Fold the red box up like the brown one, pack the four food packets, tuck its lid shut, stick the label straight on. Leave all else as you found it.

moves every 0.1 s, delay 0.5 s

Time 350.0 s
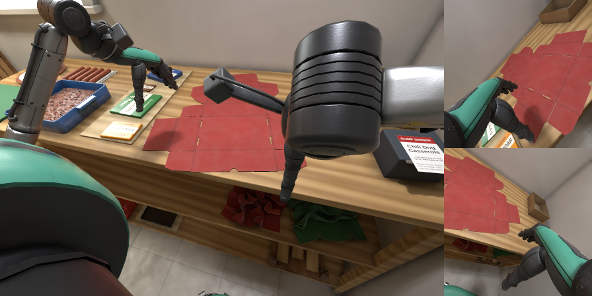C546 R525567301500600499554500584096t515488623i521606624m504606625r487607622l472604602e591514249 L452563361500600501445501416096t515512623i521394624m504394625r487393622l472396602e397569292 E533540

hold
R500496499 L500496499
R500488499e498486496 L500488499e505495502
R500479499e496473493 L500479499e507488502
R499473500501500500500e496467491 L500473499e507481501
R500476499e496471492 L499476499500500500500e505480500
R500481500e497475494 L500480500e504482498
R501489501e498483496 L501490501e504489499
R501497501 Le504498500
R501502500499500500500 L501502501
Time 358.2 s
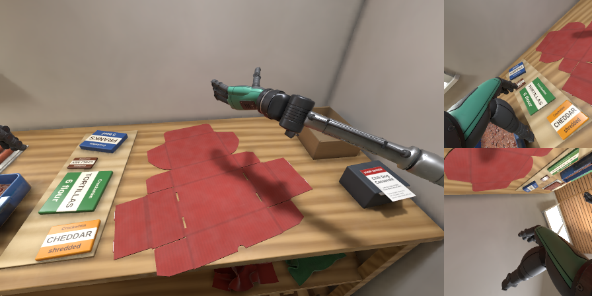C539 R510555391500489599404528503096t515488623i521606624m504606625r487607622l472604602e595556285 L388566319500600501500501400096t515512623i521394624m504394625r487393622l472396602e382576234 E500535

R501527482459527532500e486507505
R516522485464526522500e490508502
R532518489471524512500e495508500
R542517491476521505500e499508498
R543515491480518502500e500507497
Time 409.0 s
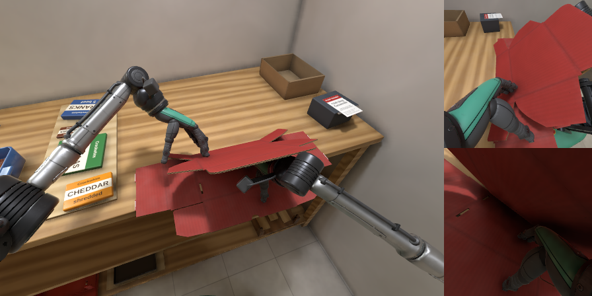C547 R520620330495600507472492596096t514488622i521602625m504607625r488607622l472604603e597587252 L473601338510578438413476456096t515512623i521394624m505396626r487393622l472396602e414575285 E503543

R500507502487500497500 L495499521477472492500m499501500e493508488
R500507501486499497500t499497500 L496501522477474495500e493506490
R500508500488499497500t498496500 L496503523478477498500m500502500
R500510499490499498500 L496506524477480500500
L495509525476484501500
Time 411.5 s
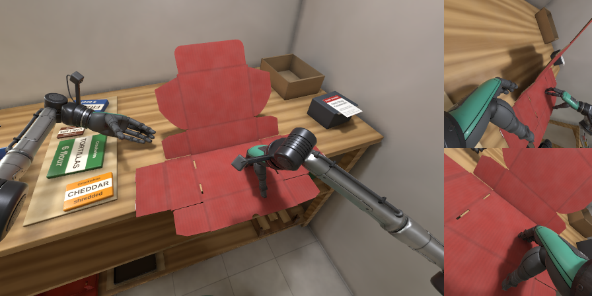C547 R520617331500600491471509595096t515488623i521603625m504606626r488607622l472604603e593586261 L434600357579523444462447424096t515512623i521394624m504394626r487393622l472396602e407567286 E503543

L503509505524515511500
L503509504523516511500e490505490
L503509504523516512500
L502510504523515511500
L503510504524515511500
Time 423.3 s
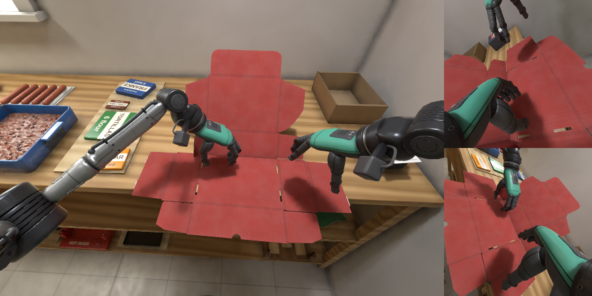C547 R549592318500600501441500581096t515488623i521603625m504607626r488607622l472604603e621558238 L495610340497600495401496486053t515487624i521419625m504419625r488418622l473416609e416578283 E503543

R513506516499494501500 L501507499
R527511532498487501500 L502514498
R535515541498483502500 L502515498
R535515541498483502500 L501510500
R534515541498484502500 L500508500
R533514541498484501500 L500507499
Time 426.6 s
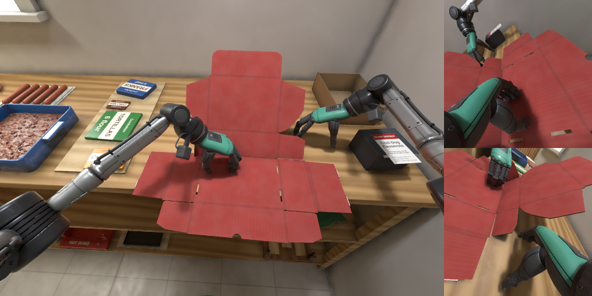C547 R570617368496600492408500538096t515488623i521603625m504607626r488607622l472604603e589565283 L496619340500600496401499487052t515487624i521419626m504420625r488418622l473416609e417582281 E503543

R478502464502497499500i501504499e520503468
R473501469501497500500
R471500475500500500500i501503499
R470501482500508500500 Li499501500m500490503
R470501488500515500500
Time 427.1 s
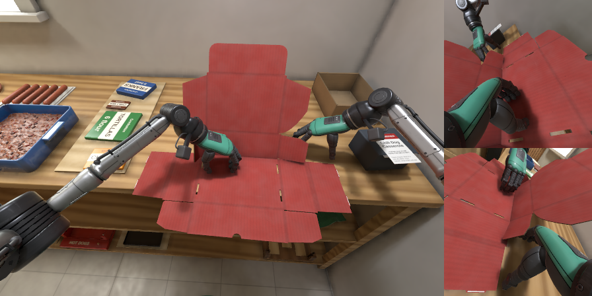C547 R567617353499600498407500536096t515488623i520603625m504607626r488607622l472604603e601573267 L496619340500600496401499487053t515487624i521418626m504420625r488418622l473416609e417582281 E503543

R470501490500519501500i500499500
R469501492500520501500m501503499 Lm500489503
R466502495500520500500m501503499
R464502501500520500500r500502499
R466502508500518500500r500504499
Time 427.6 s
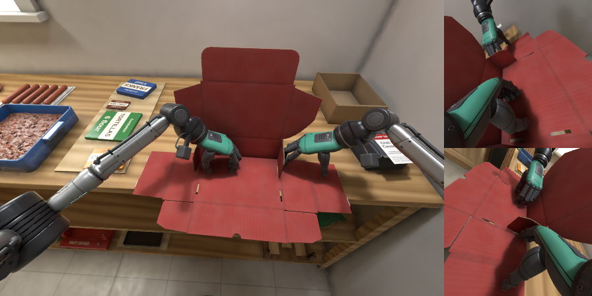C547 R554617337501600501409500540096t515488623i522608624m503604626r488607622l472604603e608575253 L496618340500600496401499487052t515487624i521419626m504420625r488418622l473416609e417582281 E503543

R478501510500512500500m499499500
R503500504500498500500r500504499
R525500498499487500500r500503499
R536500496499482500500
R536500500499481501500
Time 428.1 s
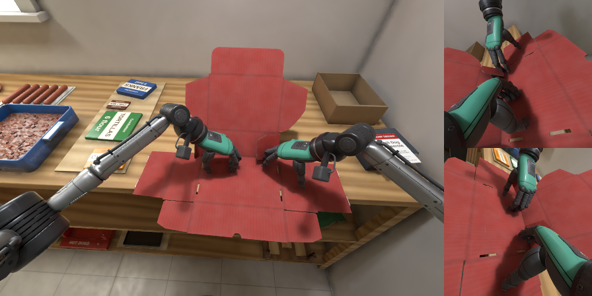C547 R539618334500600500425500567096t515488623i522606624m505607625r488604622l472604603e606579252 L496618340500600496401499487053t515487624i521419626m504419625r488418622l473416609e417581281 E503543

R532500507500480501500
R531498510500481500500r499500500
R535492505500484500500
R538485495499487500500r499499500
R534477485499491500500r500499501 Lm499492503
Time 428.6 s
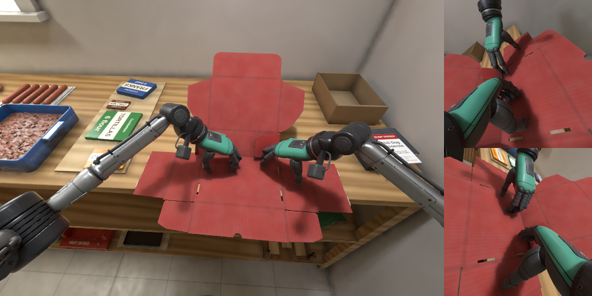C547 R543617335500600500420500561096t515488623i522606624m504606625r488609621l472604603e608576251 L496618340500600496401499487053t515487624i521419626m504418625r488418622l473416609e417582281 E503543

R525471478499494499500
R515465472r501499500
R507467474 Lm500493503
R502480484
hold
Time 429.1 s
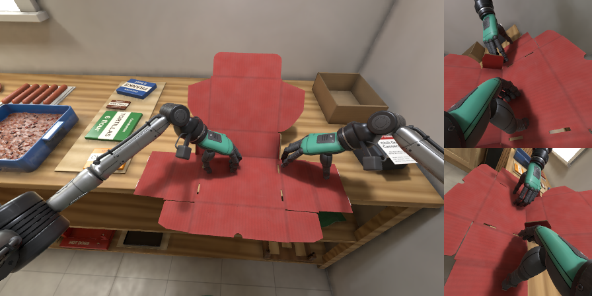C547 R560613335499600501407499536096t515488623i522606624m504606625r487608621l472604603e613570250 L496618340500600496401499487053t515487624i521419626m504418625r488418622l473416609e417581280 E503543

hold
Lm500494503
hold
R500501503 L498511500m500494502 B499500500
R500501505 L497511502 B497500499
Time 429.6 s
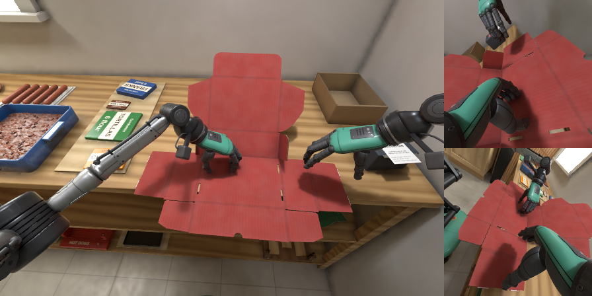C547 R566600324500600501405500533096t515488623i522606624m504606625r488607621l472604603e620561243 L496618340500600496401499487054t515487624i521419626m504417626r488418622l473416609e417582281 E503543

R499501508 L496511505m500495502 B494500498
R498500510 L496511507 B492499498
R497500513500499501500 L495511509498499503500 B490499497
R498500515 L494511511 B488499497
R497501517500499500500 L494511513m500496503 B486499496
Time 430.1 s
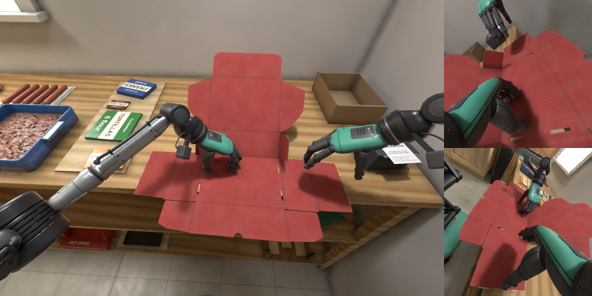C547 R566600325500600500405500533096t515488623i522606624m504606625r488607621l472604603e620561243 L496618340500600496401500487053t515487624i521419626m504418625r488418622l473416609e417581281 E503543

R496500518 L493511514498499503500 B484499496
R496500519 L493511515 B483499495
R496500520500499500500 L493511515498499504500 B483499495
R495500519 L493511514498499504500 B484499496
R496501519500499500500 L493511514m500497503 B484499496
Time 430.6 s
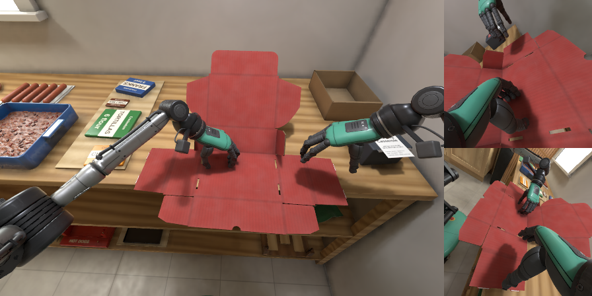C547 R564600331500600500405500532096t515488623i522606624m504606625r488607621l472604603e616565249 L495619346500600496401500487053t515487624i521419626m504418625r488418622l473416609e419580283 E503543

R496501518500499500500 L493511513497499503500m501497503 B485499496
R496500516 L493511512 B487499496
R497500514 L494512509498499503500 B489499497
R497501512500499500500 L495512507m501498502 B490500497
R498501509 L495512505m501498502 B492500498
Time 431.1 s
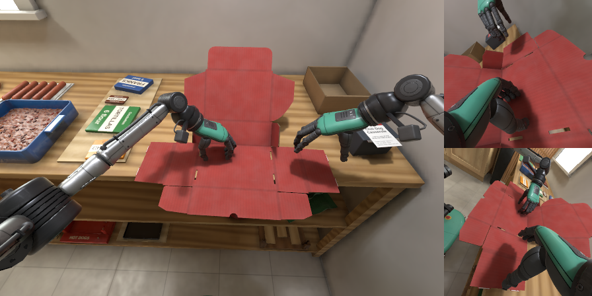C547 R562600339500600500405500530096t515488623i522606624m504606625r488607621l472604603e611568258 L492618353500600497401499485053t515487624i521419626m503418625r488418622l473416609e421578286 E503543

R499501506 L496512502 B495500499
Lm501499502
Lm502500502
Lm502501502
hold
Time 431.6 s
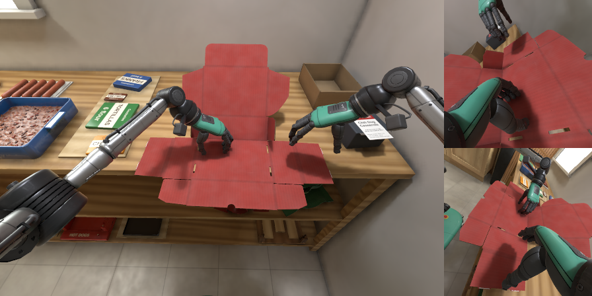C547 R561600346500600500404500529096t515488623i522606624m504606625r488607621l472604603e607568264 L491618359500600497401500483053t515487624i521419626m503418626r488418622l473416609e424576288 E503543

hold
R497511482504500511500 L500501501500500500500m502501502
R495523463507501522500
R495530449509501527500 L500503500m501501501
R494528449510501528500
